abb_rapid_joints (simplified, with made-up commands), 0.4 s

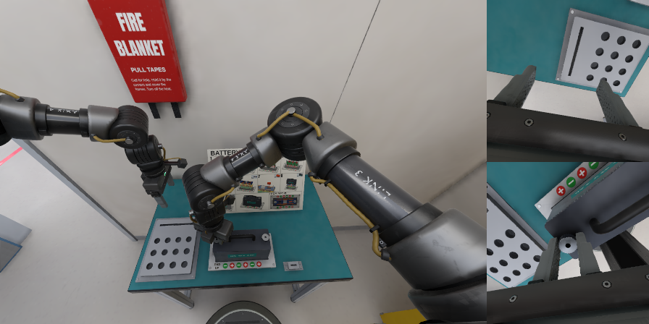R joints 94 -18 -116 98 -63 0 -132, 365 80 118, 0 0 -100, -39 -92 0, 23. L joints 106 33 -121 109 -65 6 74, 500 260 195, 0 0 -100, -100 -1 0, 84. Torso joints 852. Base. Head -2 45. Camera 132 -2 712, 71 -2 -70, -3 -100 0
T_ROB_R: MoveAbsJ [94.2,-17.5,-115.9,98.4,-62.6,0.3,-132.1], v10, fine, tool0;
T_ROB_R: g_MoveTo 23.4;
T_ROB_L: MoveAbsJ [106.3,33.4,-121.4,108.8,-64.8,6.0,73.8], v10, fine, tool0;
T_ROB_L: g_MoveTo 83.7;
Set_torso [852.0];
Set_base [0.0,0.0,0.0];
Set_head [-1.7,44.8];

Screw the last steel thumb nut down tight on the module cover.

T_ROB_R: MoveAbsJ [89.3,-15.6,-110.2,97.0,-70.2,-2.9,-84.1], v60, fine, tool0;
T_ROB_R: g_MoveTo 15.3;
T_ROB_L: MoveAbsJ [106.3,33.4,-121.4,108.8,-64.7,6.0,73.7], v10, fine, tool0;
